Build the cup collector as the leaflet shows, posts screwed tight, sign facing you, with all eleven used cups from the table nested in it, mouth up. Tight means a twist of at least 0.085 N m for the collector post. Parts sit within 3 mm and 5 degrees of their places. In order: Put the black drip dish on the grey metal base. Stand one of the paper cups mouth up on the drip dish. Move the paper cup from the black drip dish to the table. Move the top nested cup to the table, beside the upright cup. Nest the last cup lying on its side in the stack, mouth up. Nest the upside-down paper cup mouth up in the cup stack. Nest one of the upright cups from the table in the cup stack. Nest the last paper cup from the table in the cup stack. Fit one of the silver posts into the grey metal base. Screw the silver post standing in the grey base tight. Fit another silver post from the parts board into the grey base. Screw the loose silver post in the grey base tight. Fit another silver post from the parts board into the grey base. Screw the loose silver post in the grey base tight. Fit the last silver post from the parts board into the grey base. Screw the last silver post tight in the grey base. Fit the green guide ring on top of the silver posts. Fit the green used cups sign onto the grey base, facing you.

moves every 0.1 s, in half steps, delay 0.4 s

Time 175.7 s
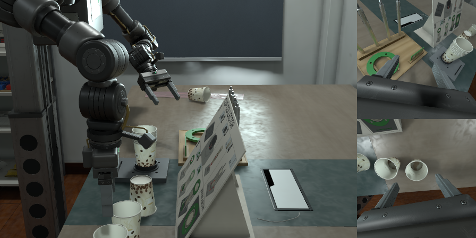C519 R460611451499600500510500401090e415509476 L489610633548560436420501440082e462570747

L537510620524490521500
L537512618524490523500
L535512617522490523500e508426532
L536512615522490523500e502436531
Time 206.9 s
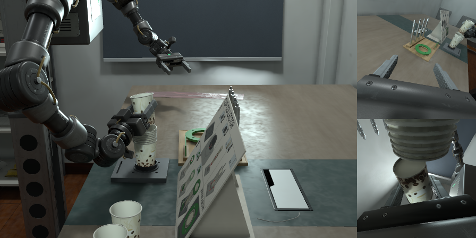C519 R471593572540463584413514548061e407560493 L498604718543531415411498454088e430529791

hold
hold
R500500500500500500500
hold
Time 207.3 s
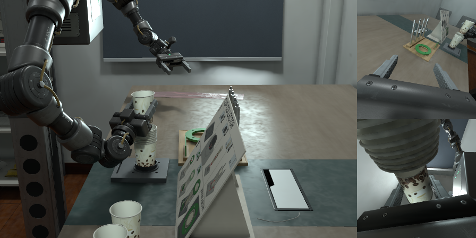C519 R471593574535459584408502540061e408562494 L498604718543531415411498454088e430529791

hold
R500506500
R498514500
R498526500500500502500
R498534500
R500534500498500502500
R500532500
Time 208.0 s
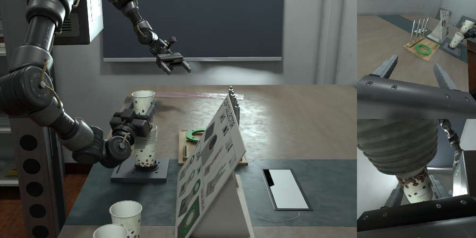C519 R471594574535459584408502538061e408564495 L498604718543531415411498454088e430529791

R500524498
R500514500500502500527
hold
hold
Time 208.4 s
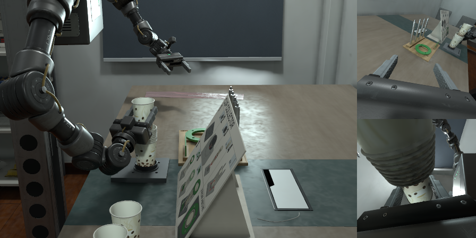C519 R471599574535460585408501538061e408566497 L498604718543531415411498454088e430529791

hold
hold
hold
hold
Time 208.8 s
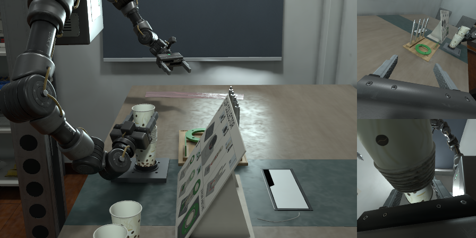C519 R471603574536460585408501539079e408568499 L498604718543531415411498454088e430529791

hold
R496496491
R492492480498502502500
R489488463495506503500
R486488448491512504500
R483492431486518507500
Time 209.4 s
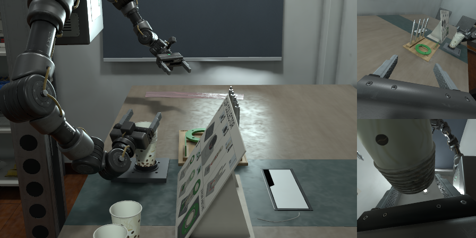C519 R471603574536460585408501539088e408568499 L498604718543531415411498454088e430529791

R483496423484524509500
R486502420481528512500
R486504420481530512500
R486506420483530515500
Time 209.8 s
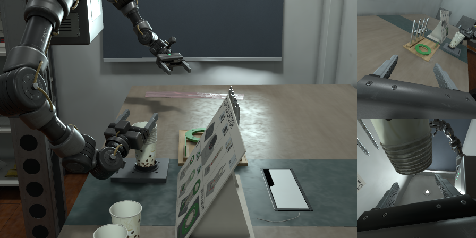C519 R468600564543467584411501546088e402560493 L498605718543531415411498454088e430529791

R486508418483530515500e473450482
R485508415482530517500
R485508415484530517500
R484510417486532518500
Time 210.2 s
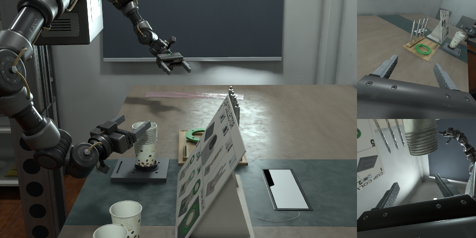C519 R465601549559481578420501560088e395551489 L498604718543531415411498454088e430529791

R485512415486532518500
R483516415486532520500
R483518415486530520500e507466487
R481522414487530522500e519470486
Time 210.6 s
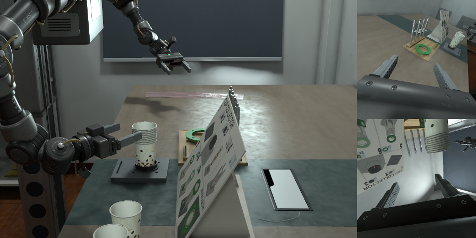C519 R462603530577500564436500577088e390538485 L498604718543531415411498454088e430529791

R481524412489532522500e521476488
R481526412491532523500e516480491
R481528412492532521500e516484493
R477532412493532523500
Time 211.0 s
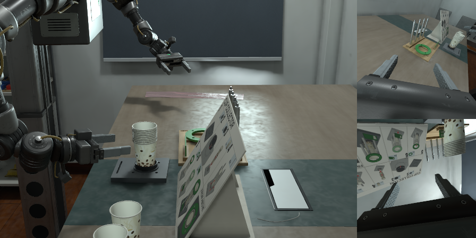C519 R459605515586514548451501587088e389532483 L498605718543531415411498454088e430529791

R477536414493530523500
R480540416495530524500e517494495
R485542421496528522500e526500495
R497542436498524518500e519506498
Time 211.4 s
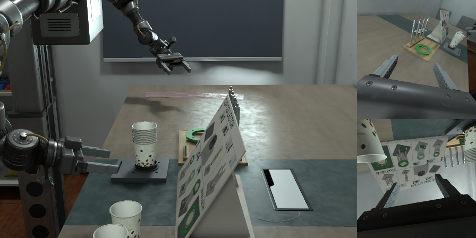C519 R454611495591533525473500596088e394527481 L498605718543531415411498454088e430529791

R503542454499518514500
R510534473498510508500
R511526488
R509514498500502502500
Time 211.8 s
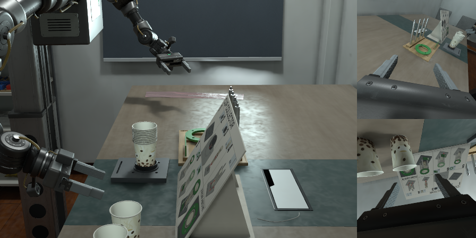C519 R451618481589545510489500599088e396526480 L498605718543531415411498454088e430529791

hold
hold
hold
hold
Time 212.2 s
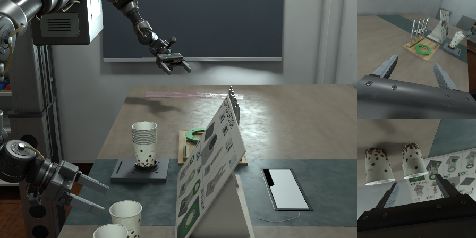C519 R453625477587549504496500600088e396530481 L498604718543531415411498454088e430529791

R504506499
R513512498
R527522499
R536532501500500500497
R543538501500500500496
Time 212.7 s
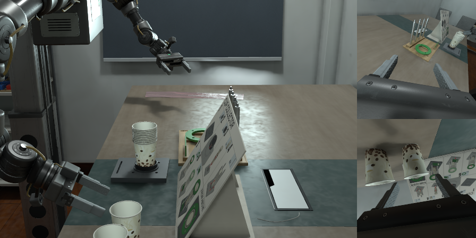C519 R454625477587550504496500600088e396530481 L498604718543531415411498454088e430529791

R545540499
R539536500
R531528500500500502497
R518518502
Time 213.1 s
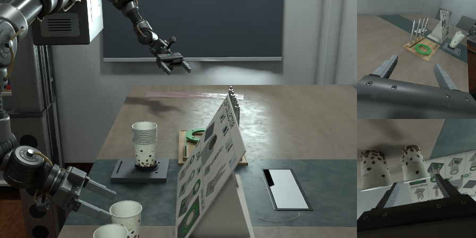C519 R459630477587550504496500600088e396536482 L498605718543531415411498454088e430529791

R510510500500500502497
hold
R502502500
hold
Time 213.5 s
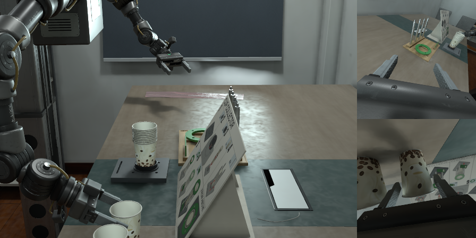C519 R466636477587550504496500600081e396541484 L498604718543531415411498454088e430529791

R500500500500500500497
R500500500500500500496
hold
R500500500500500500497
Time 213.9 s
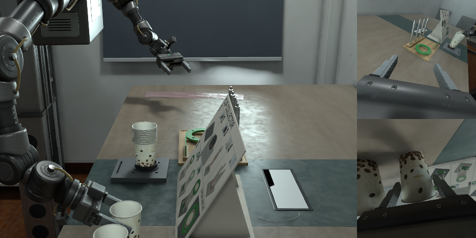C519 R468638477586550504496500600078e397542485 L498604718543531415411498454088e430529791

hold
R500498500500500500497
hold
R500500500
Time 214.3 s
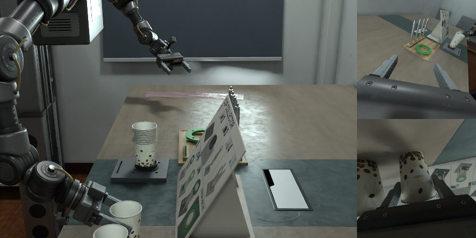C519 R468638477586550504496500600074e397542485 L498604718543531415411498454088e430529791

hold
R500500500500500500497
R500500500500500500496
hold
